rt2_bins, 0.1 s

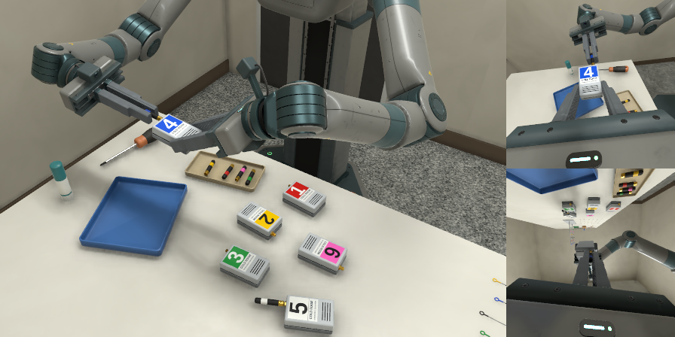R 698 105 201, -17 97 -15, -97 -15 17, 8. L 694 210 192, 15 -85 -51, -99 -17 0, 49. Camera 1135 745 702, -58 -49 -65, -65 76 0

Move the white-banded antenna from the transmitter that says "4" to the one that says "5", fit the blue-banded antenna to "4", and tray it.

0 129 129 128 120 164 122 254 128 128 128 128 128 128 176
